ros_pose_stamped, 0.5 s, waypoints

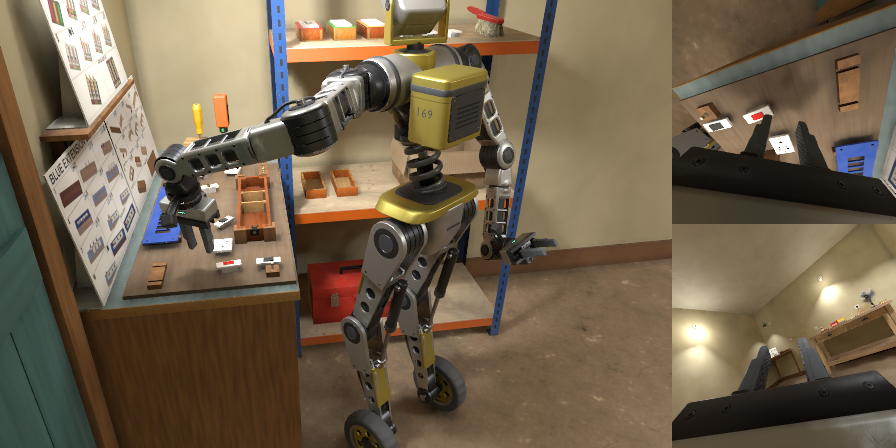R -293 -202 780, -84 22 49, 12 97 -22, 40. L 143 583 930, 8 -18 -98, 92 40 0, 34. Base. Camera -774 1054 1504, 64 -61 -47, -70 -72 -1
right_pose: {position: {x: -0.2927, y: -0.2019, z: 0.7800}, orientation: {x: -0.128, y: -0.488, z: 0.003, w: 0.863}}
right_gripper: {position: 0.0401}
left_pose: {position: {x: 0.1426, y: 0.5829, z: 0.9298}, orientation: {x: 0.544, y: 0.833, z: -0.053, w: 0.084}}
left_gripper: {position: 0.0345}
base: {forward: 0.0000, left: 0.0000, turn_left: 0.000}

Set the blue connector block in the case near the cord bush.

right_pose: {position: {x: -0.2936, y: -0.2015, z: 0.7800}, orientation: {x: -0.128, y: -0.488, z: 0.003, w: 0.864}}
left_pose: {position: {x: 0.1452, y: 0.5823, z: 0.9298}, orientation: {x: 0.544, y: 0.833, z: -0.053, w: 0.084}}
base: {forward: 0.0000, left: 0.0000, turn_left: -0.230}
